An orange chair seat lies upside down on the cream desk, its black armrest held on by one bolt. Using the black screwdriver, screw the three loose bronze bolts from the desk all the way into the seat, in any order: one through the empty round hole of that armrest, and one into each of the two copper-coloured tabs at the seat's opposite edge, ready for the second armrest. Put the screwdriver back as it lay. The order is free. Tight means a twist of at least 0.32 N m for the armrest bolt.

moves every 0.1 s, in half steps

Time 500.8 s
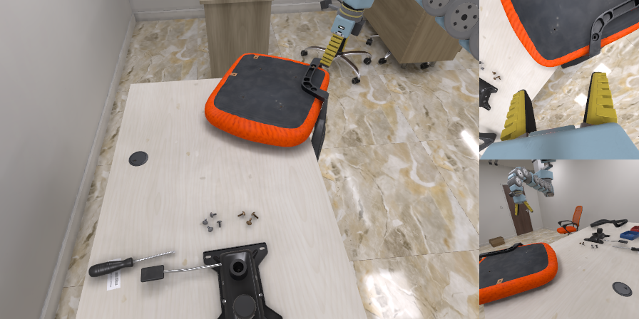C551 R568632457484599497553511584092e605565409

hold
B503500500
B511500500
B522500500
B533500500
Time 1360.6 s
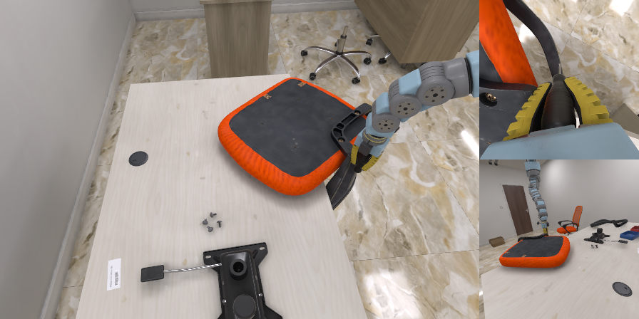C551 R596696403500600500571501430017e639596391

hold
R492498519
hold
hold
R490496519
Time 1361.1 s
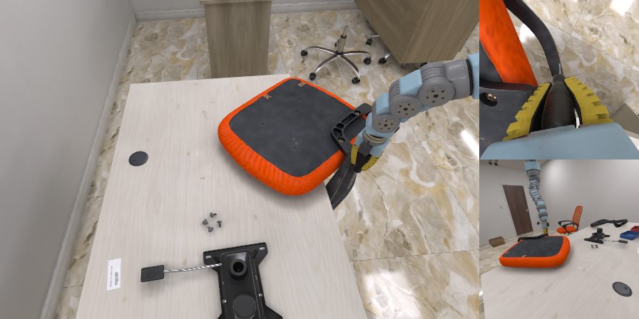C551 R596697403499600501571501430017e640597390

hold
hold
R496498517
R500496516
R500496520
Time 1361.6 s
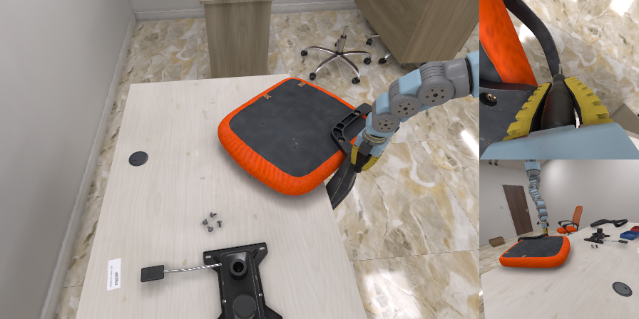C551 R596696403500600500571501430017e640596391

R499498526
R499498530
R500498534
R500498536
R502498538
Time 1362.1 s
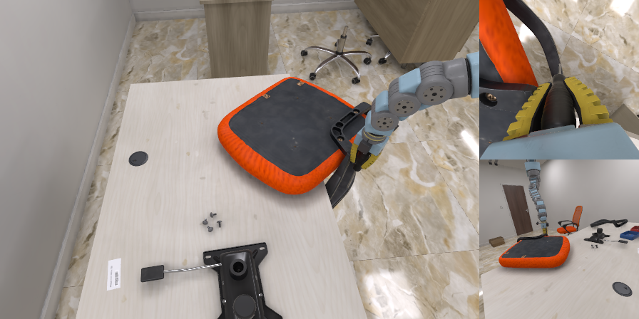C551 R596696405500600500572500430017e640597391

R502498538
R502498532
R501498522
R500498520
hold
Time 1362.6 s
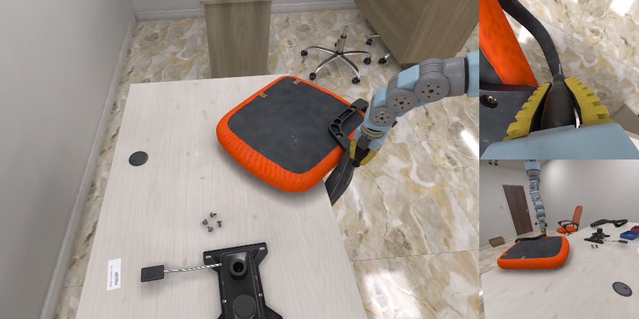C551 R596696408500600500571500430017e641599392

R502496520
hold
hold
R500498520
R498498520
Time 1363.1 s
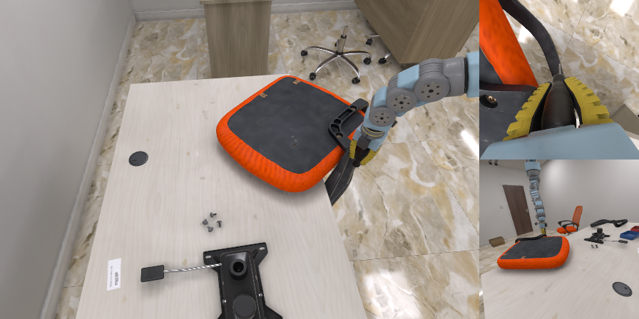C551 R596697409499600500571501430017e641599392

hold
R498496520
hold
hold
hold
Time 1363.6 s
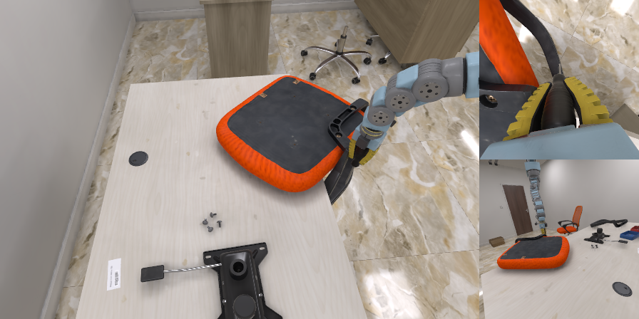C551 R596697409499600500571500430017e640599392

R500496514e486490502
R499496510e480480504
R500496502e484484500
R502494498e494498497
R501496494e494490501
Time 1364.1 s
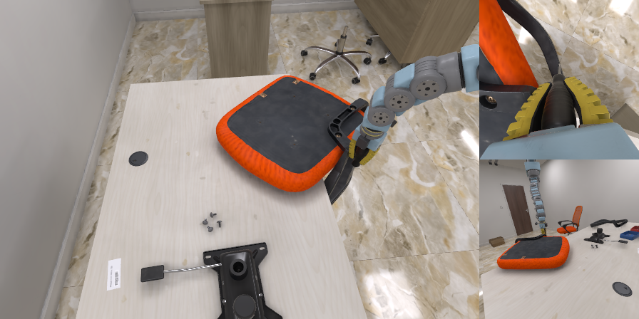C551 R596696409500600500570500429018e636594393

R503498492e492482503
R503500492e494488501
hold
hold
hold
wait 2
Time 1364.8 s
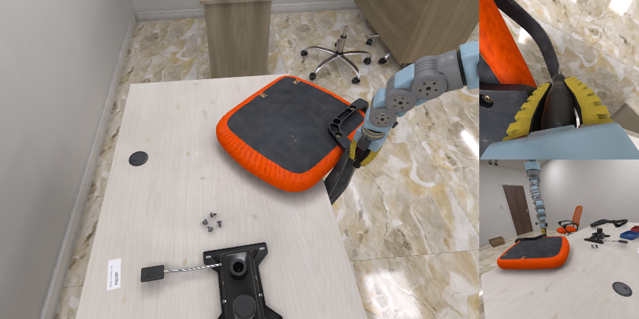C551 R596696407500600500570500429018e635592393

R500474496e491462511
R501448494
R498434502500494498500
R500438498498486496500
R498436500498472498500e497438512
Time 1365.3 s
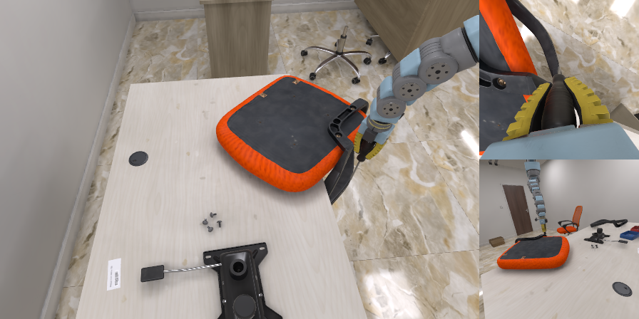C551 R597684406500600501574501433018e631574395

R496430504498458498500
R496428504498448498500
R496424504498444498500
R500424504498444498500
R498422502498442498500
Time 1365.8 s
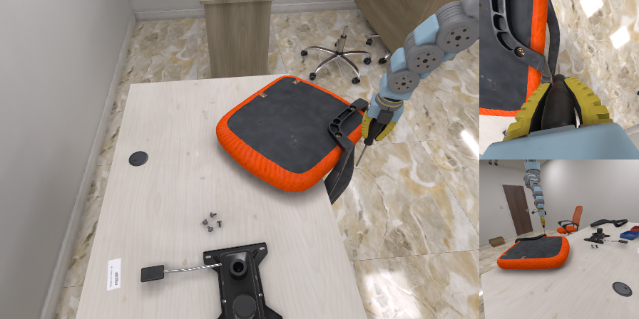C551 R596664407499600501597501474018e633556396

R498422502498442498500
R493426505498444498500
R490448517498450498500
R479470529498458500500
R469486544498462498500
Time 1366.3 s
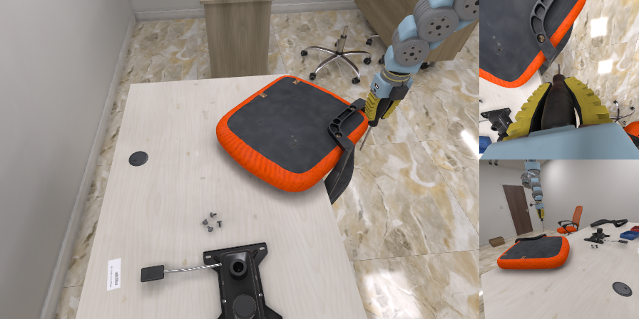C551 R595648409500600501598500520018e638548400

R460496553498462500500
R464502554500464502500
R468502552502468504500
R469500542502472502500
R478502535502478500500
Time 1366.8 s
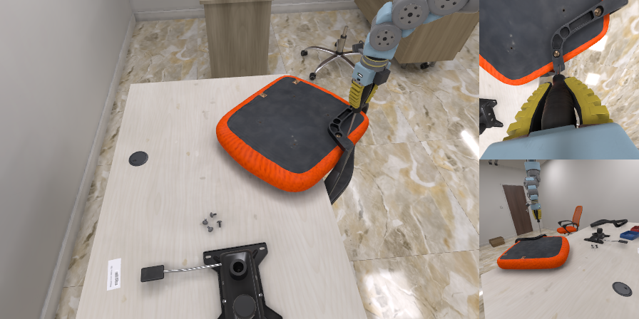C551 R585648424501600499585500553018e635563406

R481500528502482502500
R486504518502488502500
R491510505502494502500
R496510498
hold
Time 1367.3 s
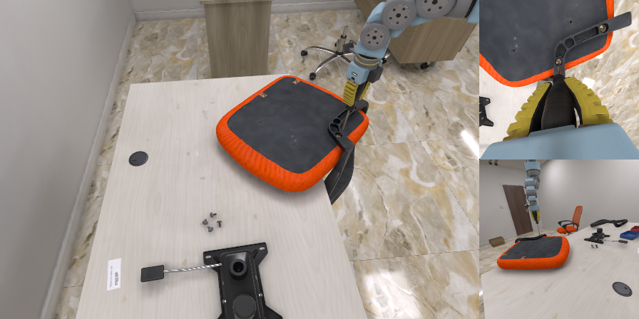C551 R583650428500600500579500561018e631566404

R496498500500500500500
hold
hold
R498502502500510500500e490506487
R498502502500514500500e490508485
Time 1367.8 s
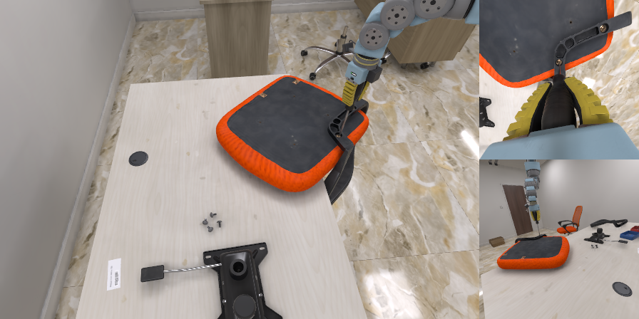C551 R582650429500600500581500559018e629566403

hold
R502500504500502500500
hold
hold
hold
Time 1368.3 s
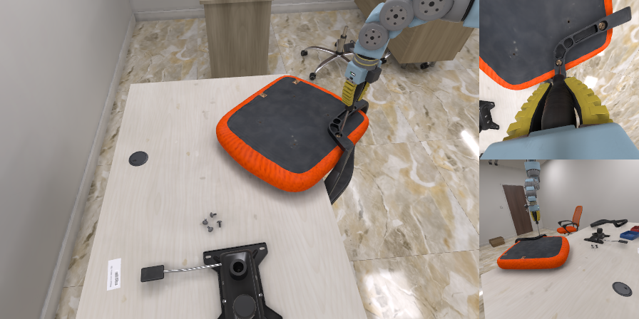C551 R582650429500600500583500556018e629567402

hold
hold
R500498502
Re490472503
hold
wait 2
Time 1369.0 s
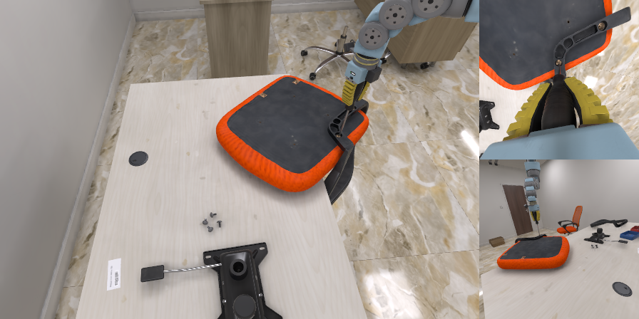C551 R583650429500600500583500556018e628564402

hold
hold
hold
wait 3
R498498500
R498496500
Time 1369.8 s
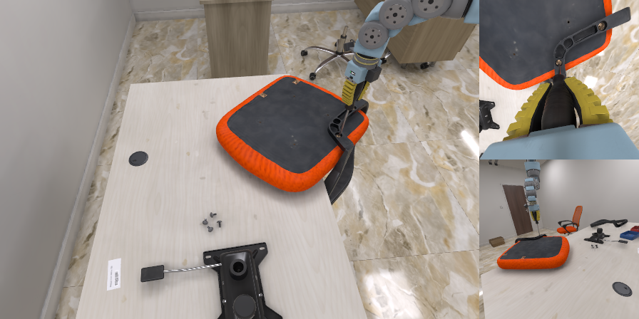C551 R582650429500600500583500556018e628565402

hold
R500500502e506516497
Re506520497
hold
R498498500
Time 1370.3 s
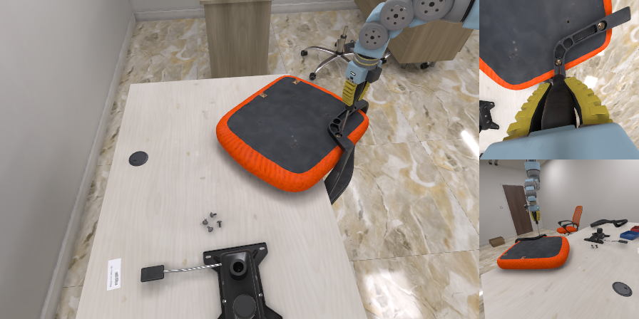C551 R583650429500600500583500556018e629568402

hold
hold
R498498502e493474505
Re493476505
hold
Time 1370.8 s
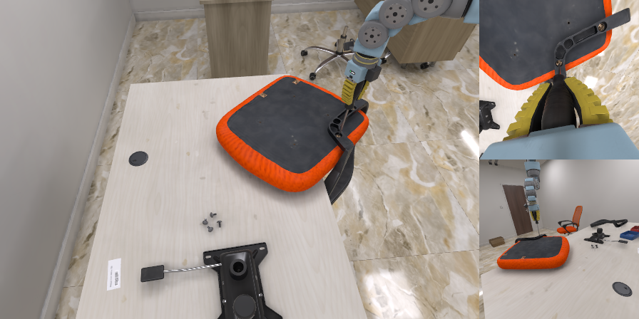C551 R582650430500600500583500556018e629565402

hold
R498500498e496488502 B501501499
R500500498e494482503
R500498498e496484502
R502500496 B501500499
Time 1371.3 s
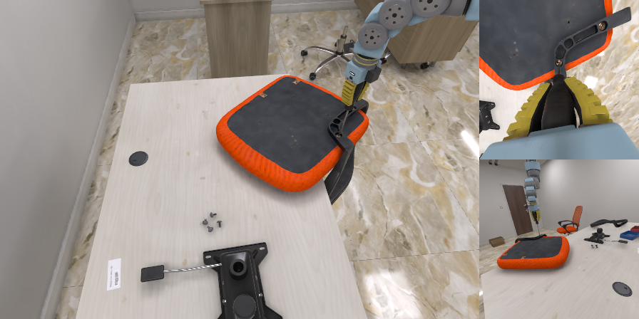C551 R582650429500600500583500556018e628563403

R502498498
R498494498 B501501499
R502500496 B502501498
R503502494500498500500
B502501498
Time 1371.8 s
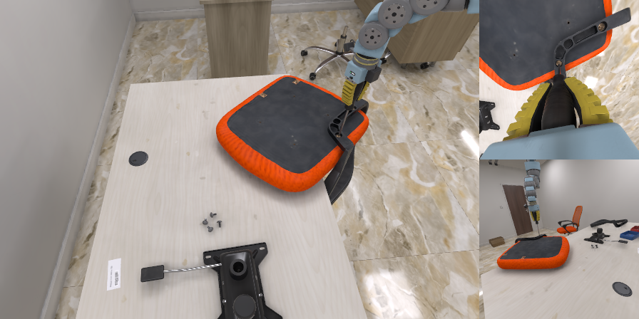C551 R582650429500600500583500556018e626559404

R502498496
R502498496 B502501498
R502498496 B502501498
R500498496 B502501498
R502498496500498500500 B502501498
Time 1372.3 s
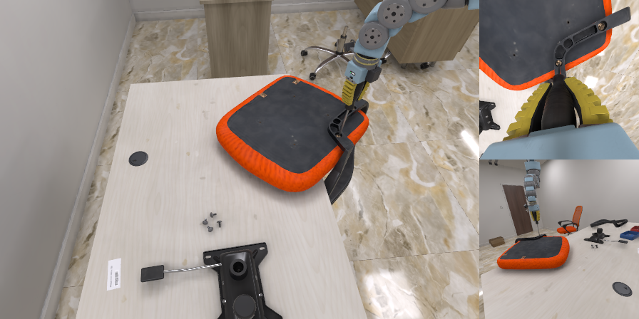C551 R582650429500600500583500555018e625556404

R502498496 B502501498
R502500496 B502501498
R503502494 B502502498
R503500494 B502502498
R503498494 B502501498
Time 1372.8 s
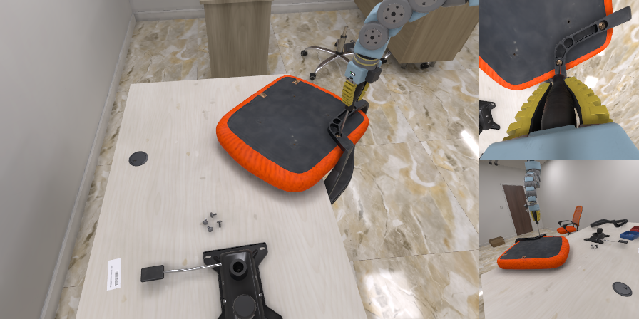C551 R583650429500600500583500555018e624554405

R502498498500498500500 B502501498
R500498496500498500500 B502501498
B502501498
R500498498 B502501498
R502498496 B503501498
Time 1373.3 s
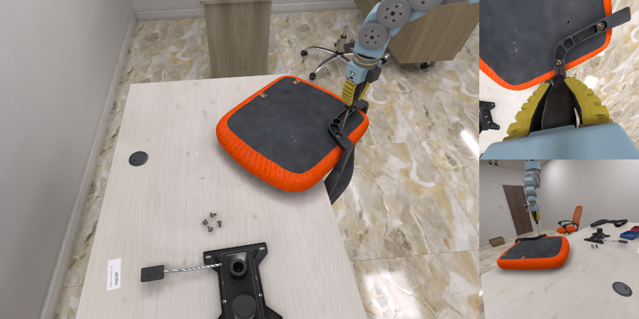C551 R582650429500600500583500555018e623553405

R502498496500498500500 B503501498
R502498496 B502502498
R503502494 B501502498
R503500494 B502501498
R504498498 B502500498
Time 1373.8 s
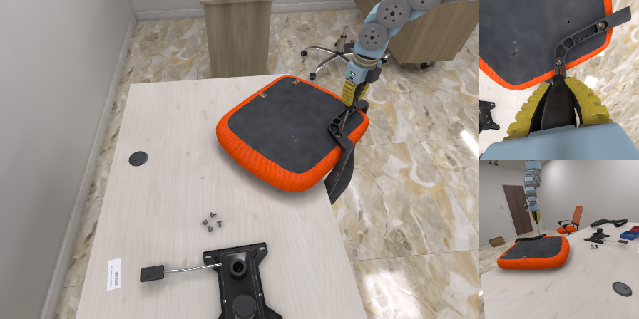C551 R582650429500600500583500555018e622551406

R502498498 B502501498
R502500496500498500500
R500500496 B502501498
R502500498
B502501498
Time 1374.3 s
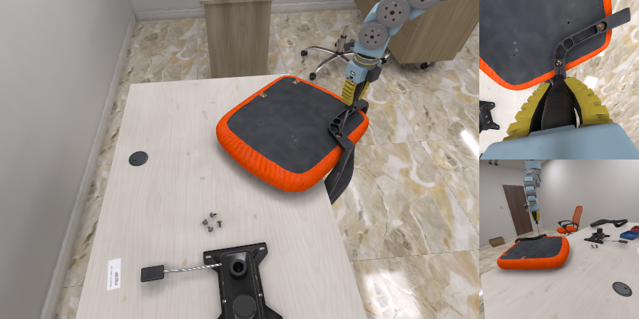C551 R582650429500600500583500556018e621550406

R502500496
B501501499
R502500498 B501501499
R502500498
B501500499
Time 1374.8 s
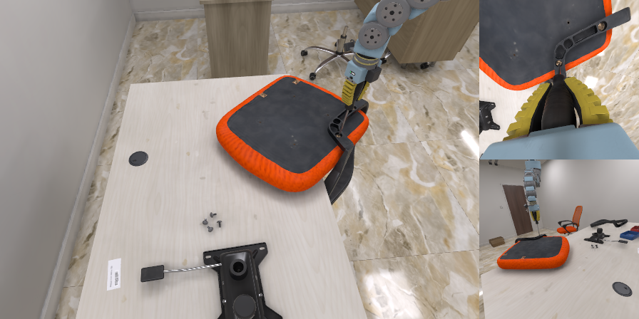C551 R582650429500600500583500555018e620549407

R502500498
R500498498500498500500 B501501499
hold
hold
hold
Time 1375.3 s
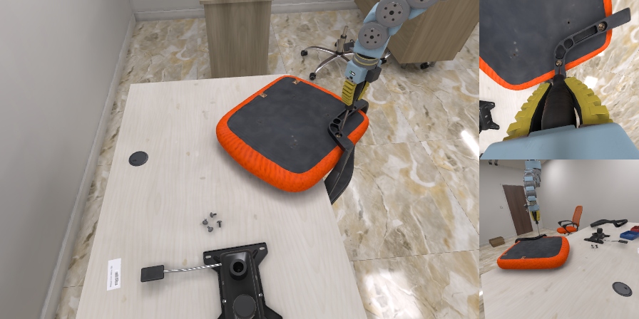C551 R582650429500600500583500556018e620549407

hold
hold
R500502500500506500500
R498506502500512500500
R498506502
R500506500
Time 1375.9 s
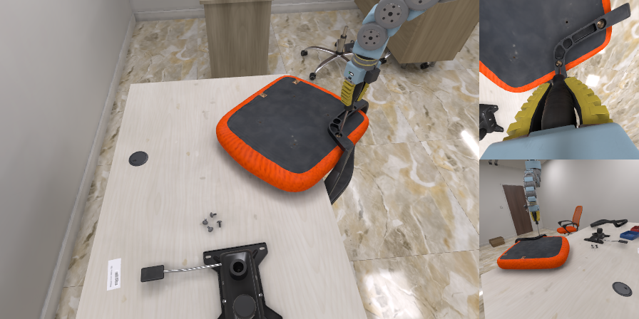C551 R582651430500600500586500551018e620550407

hold
hold
R498500500500502500500
R500500500
hold
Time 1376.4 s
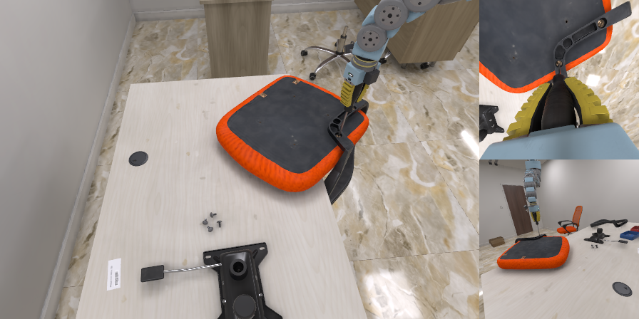C551 R582652429500600500586500551018e620551407

hold
R500500500
R498502502
R498502502
hold
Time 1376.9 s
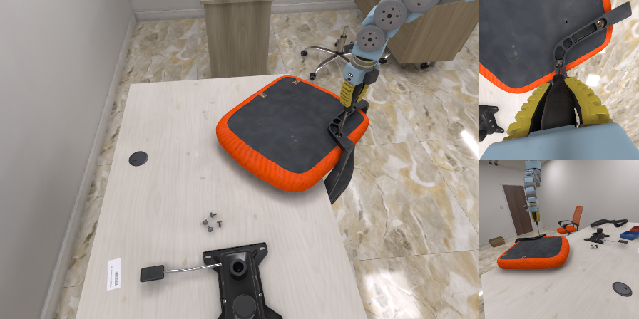C551 R582652430500600500586500551018e620551407

R500502500
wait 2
R500500500
R498498500
hold
R498500500
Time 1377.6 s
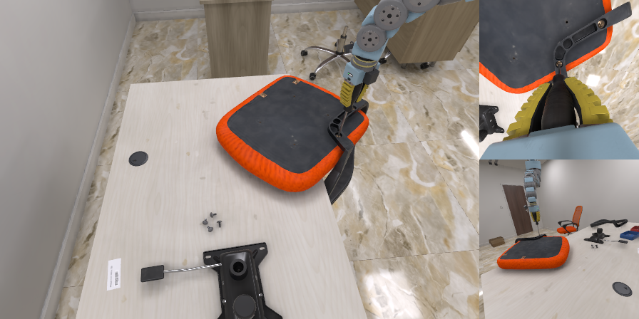C551 R582652430500600500586500551018e620551407

hold
R500500500
hold
hold
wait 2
R502500500
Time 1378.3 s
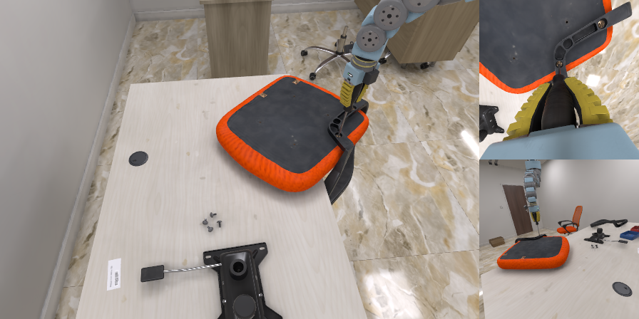C551 R582652430500600500586500551018e620551407

hold
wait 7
R500500498
hold
hold
R500502500
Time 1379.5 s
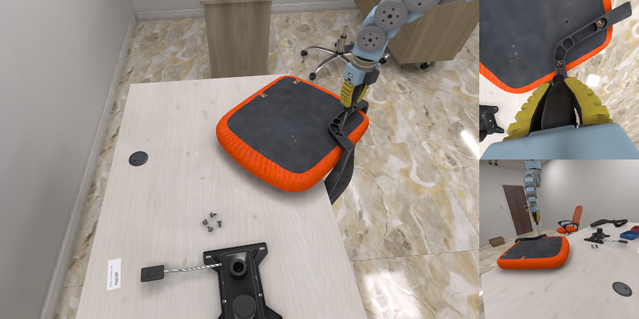C551 R582652430500600500586500551018e620551406

hold
hold
R500500500
R502500502
hold
hold
